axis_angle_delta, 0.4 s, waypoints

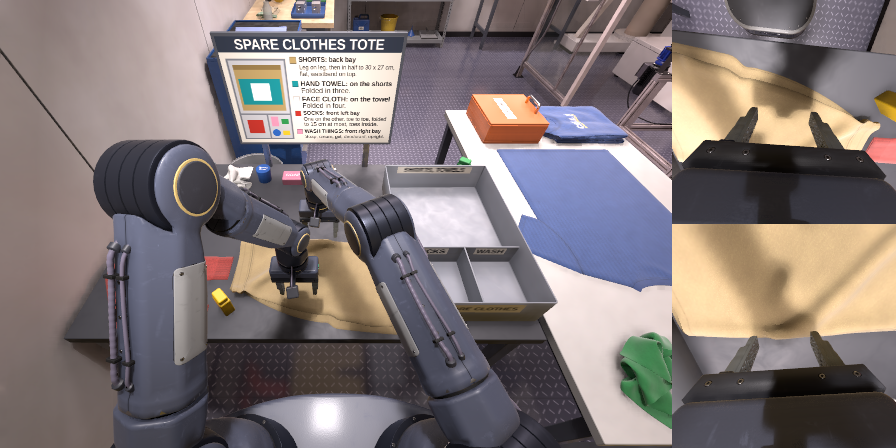R 624 46 89, 0 0 -100, -1 100 0, 75. L 435 98 86, 0 0 -100, -1 100 0, 74. Base. Head 0 49. Camera 52 1 784, 66 0 -75, 0 -100 0

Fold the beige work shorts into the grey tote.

right position: 0.1 2.4 -5.2; rotation: 0.61 -0.78 0.11 0.2
left position: -0.3 -2.5 -4.9; rotation: -0.79 -0.54 -0.29 0.2
base: 0.0 0.0 0.0
head: 0.1 -0.1
